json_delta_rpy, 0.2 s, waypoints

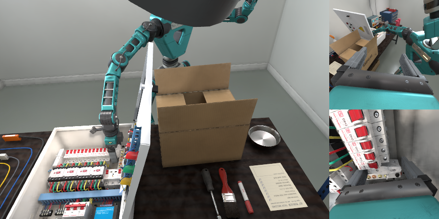R 308 -735 48, 6 -6 -100, -70 71 -9, 94. L 382 88 590, -29 -90 -32, -92 35 -16, 94. Camera 976 -1035 837, -56 55 -62, 73 68 -6

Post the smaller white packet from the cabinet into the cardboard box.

{"right": {"position": {"x": 0.0, "y": -0.1, "z": -0.1}, "grip": 0.57}, "left": {"position": {"x": 0.1, "y": -0.1, "z": 0.0}}}
